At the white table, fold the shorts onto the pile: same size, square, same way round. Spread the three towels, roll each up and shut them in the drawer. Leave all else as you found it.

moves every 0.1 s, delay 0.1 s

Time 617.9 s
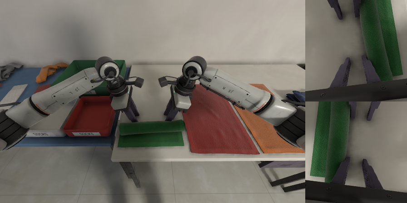C546 R516616332476597500500500600037e592566288 L482616330524597500500500400035e407567286 E500546

R500499498 L500498497500500499500
R500496495500499500500 L500497494
R500494492 L500495492
R500493491 L501493491
R501492491 L500492491
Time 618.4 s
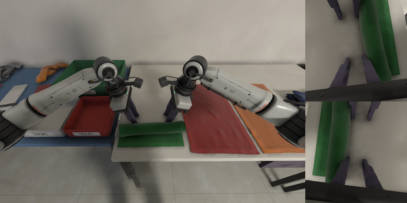C546 R516615329476597500499500600037e593565288 L482615328525597500500500400035e406567285 E500546

R501491492 L500491491
R500491492 L500491491
R500491492 L500491492
R500491491 L500491492
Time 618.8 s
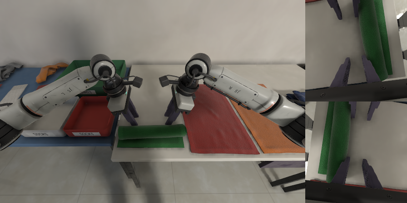C546 R516611326476597500499500600037e595564287 L482611324525597500500500400035e404566285 E500546

R500492491 L500492491
R500493490 L500493490500500500500
R500494489 L500494490
R500495489 L500494489
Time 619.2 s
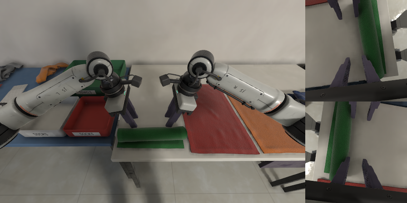C546 R516608322476597500499500600037e596563287 L482608320525597500501500400035e403565285 E500546

R500497488 L500495489
R500498488 L500497489
R500499488 L500499488
R500499488 L500499487
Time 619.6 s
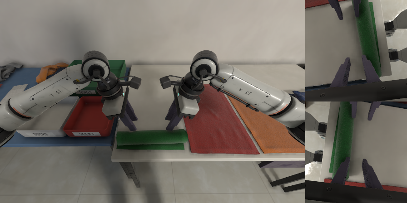C546 R516606317476597500499500600037e597563286 L482606316525597500501500400035e402565284 E500546

R500499488 L500499488
R500499488 L500500488
R500500488 L500500487
R500500488 L500500487
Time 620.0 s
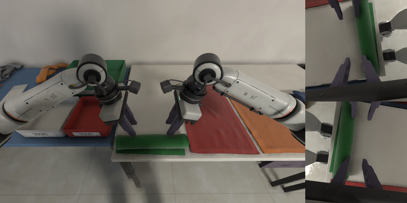C546 R517606312476597500499500600037e599564285 L482606310525597501501500400035e400566282 E500546

R500500488 L500500488
R500500487 L500500488
R500500487 L500500488
R500499488 L500499488
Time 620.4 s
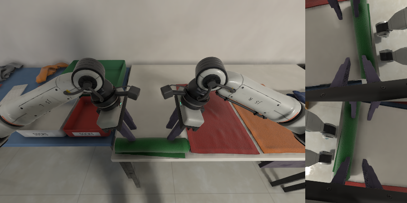C546 R516606306476597500499500600037e600565284 L482606305525597500501500400035e399566281 E500546

R500499489 L500499488
R500500491 L500500490
R500500493 L501500493
R500500496
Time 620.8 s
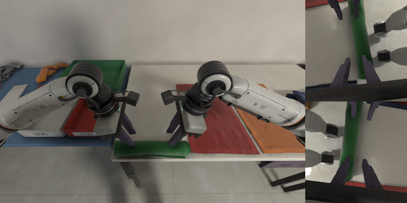C546 R516605301476597500499500600037e601565283 L482605300525597500501500400035e398567280 E500546

L500500499
hold
hold
L499495500498500500507
L499490501495500499515
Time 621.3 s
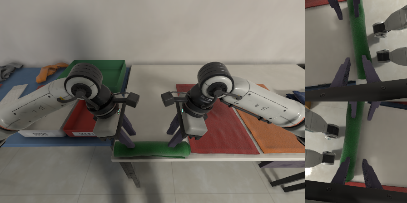C546 R517605300476597500499500600037e601565283 L482605299525597500501500400035e398566281 E500546

L503490500493500500500
L507493499492500501523
L514495497491500502500e518494514
L520497495491501502510e521488517
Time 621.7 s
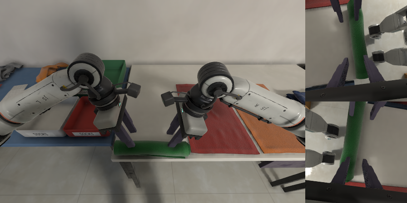C546 R516605300476597500499500600037e601565283 L483601299525596491500491400056e401565283 E500546

L523498494491501503500e521486517
L522500495491500503500e523485516
L519504497493500503500e520486513
L517507498494501503500e519487511
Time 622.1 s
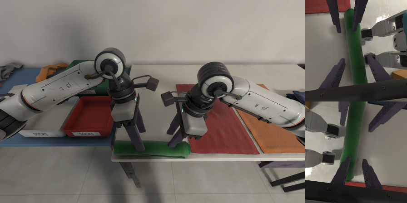C546 R516605300476597500499500600037e601565283 L492601297520595477500476403066e410559290 E500546

L513508498495501503500e517493508
L509507499497501502500
L504505499
hold
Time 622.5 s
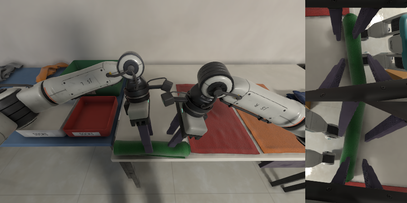C546 R516605300476597500499500600037e601565283 L498604296516594469500469405066e418556294 E500546

hold
hold
L500503500
L501507499
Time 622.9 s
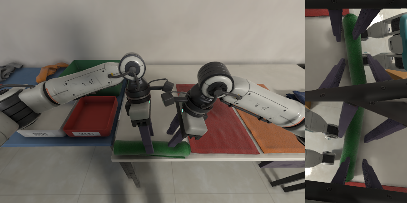C546 R516605300476597500499500600037e601565283 L499604296516594470500469405066e418557294 E500546

L502510497
L502512496
L502513497
L502513497
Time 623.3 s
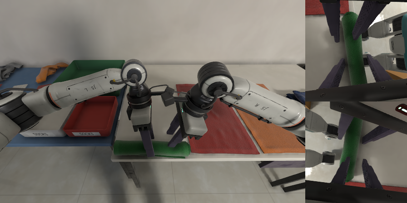C546 R516605300476597500499500600037e601565283 L499610295516594470500469405066e418559293 E500546

L501510497
L501507498
hold
hold
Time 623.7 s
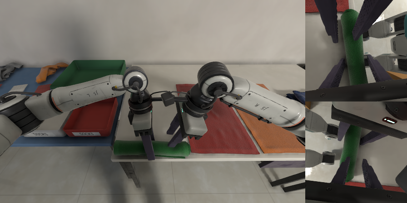C546 R517605300476597500499500600037e601565283 L500613294516594470500469405066e418561293 E500546

L500500500500499500492
hold
hold
hold
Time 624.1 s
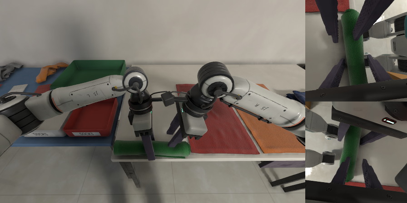C546 R516605300476597500499500600037e601565283 L500613294516594470501469405063e418561293 E500546

L500500500500500500492
L500501500
L500501500500500500492
L500501500
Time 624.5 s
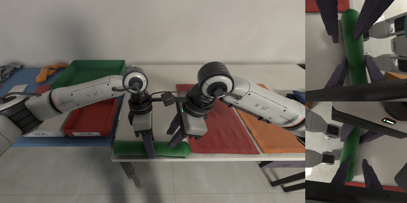C546 R516605300476597500499500600037e601565283 L500613294516594470501469405043e418561293 E500546

L500502499500500500493
hold
L500502499
hold
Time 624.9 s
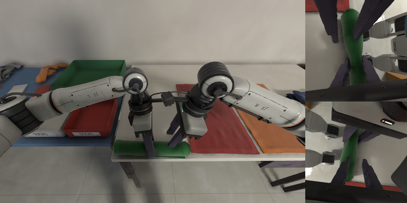C546 R516605300476597500499500600037e601565283 L500614294516594470501469405036e418561293 E500546

L500502499
hold
hold
hold
R501496501
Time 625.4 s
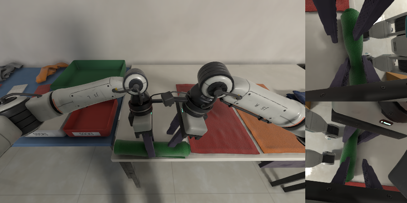C546 R516605300476597500499500600037e601565283 L500614293516594470501469405036e418562293 E500546

R502491501499500501500 L501500500500501500500
R503487502498501503500 L501499500
R505486502497501503500 L500498500
R506485502497500503500 L500496500
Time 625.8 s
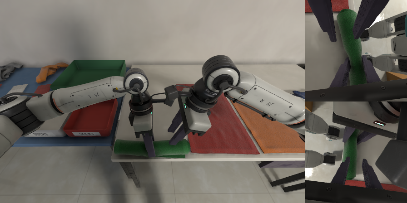C546 R518600301473596497500503600037e603563283 L500614293516594470500469405036e418561293 E500546

R506486502497500502500 L500495501
R507486502498500502500 L500493501
R509487501 L499491502
R510487501499500501500 L499489502
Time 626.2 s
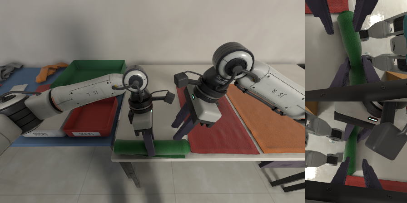C546 R521595302470595495500506600037e605562282 L500611294516594470500469405036e418560293 E500546

R510488501499500501500 L498487503
R511488502499500502500 L498484503
R512489501e514487493 L497481504
R514489501499500501500e514486493 L497479504e498483503
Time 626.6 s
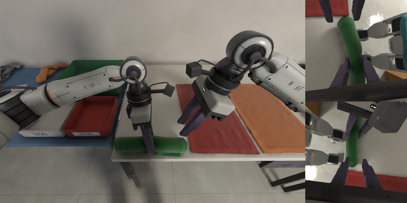C546 R525590302468594493500507600037e608559280 L499605295516594470500469405036e418558294 E500546

R514490501499500501500 L497479504e497477504
R511492501499500501500 L497482504e497479503
R509495501499500501500 L497487504e499485502
L499493502e499491501
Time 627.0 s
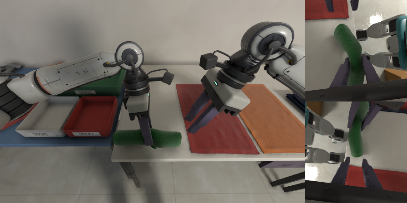C546 R531586303466594492499508600037e613555277 L498597297516594470500469405036e417550295 E500546

hold
R500500500
hold
L500500500
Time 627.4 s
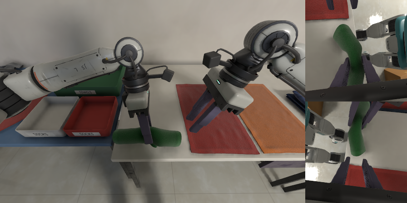C546 R531585303466594492499509600037e614555277 L498596297516594470500469405036e417547295 E500546

hold
hold
hold
hold
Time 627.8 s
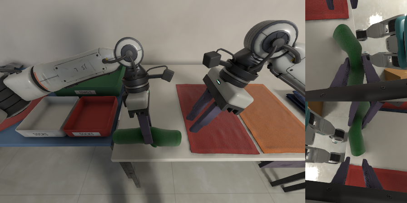C546 R531585303466594492499509600037e614555277 L498596297516594470500469405036e417547295 E500546

hold
hold
hold
hold
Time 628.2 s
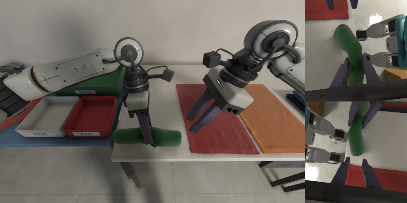C546 R531585303466594492499509600037e614555277 L498596297516594470500469405036e417547295 E500546

hold
hold
hold
hold
